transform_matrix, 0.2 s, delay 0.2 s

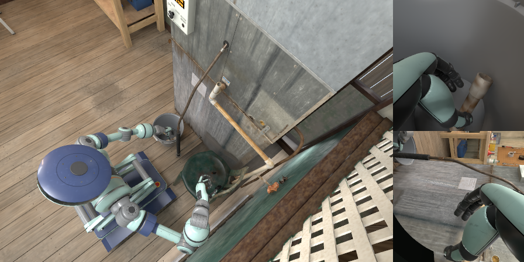R 465 -386 891, 81 -10 -57, 13 99 0, 55, tips 15 12 124, 24 82 125, 6 82 125, -10 40 66. L 610 202 144, -2 -42 -91, -89 -41 21, 46, tips 16 -16 125, 24 -77 126, 6 -77 125, -10 -42 61. Camera 244 -409 1973, 30 26 -92, 77 -63 7
right matrix: -0.565 0.129 0.815 0.465 0.076 0.992 -0.103 -0.386 -0.821 0.004 -0.570 0.891; gripper: 0.055; thumb: 0.015 0.012 0.124; index: 0.024 0.082 0.125; middle: 0.006 0.082 0.125; ring: -0.010 0.040 0.066
left matrix: 0.461 -0.887 -0.019 0.610 -0.809 -0.411 -0.420 0.202 0.364 0.209 -0.908 0.144; gripper: 0.046; thumb: 0.016 -0.016 0.125; index: 0.024 -0.077 0.126; middle: 0.006 -0.077 0.125; ring: -0.010 -0.042 0.061

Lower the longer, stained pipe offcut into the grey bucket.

right gripper: 0.056; middle: 0.006 0.083 0.125; ring: -0.010 0.040 0.065
left matrix: 0.461 -0.887 -0.019 0.610 -0.809 -0.412 -0.419 0.202 0.364 0.208 -0.908 0.155; gripper: 0.048; thumb: 0.015 -0.016 0.125; index: 0.024 -0.077 0.125; ring: -0.010 -0.040 0.065
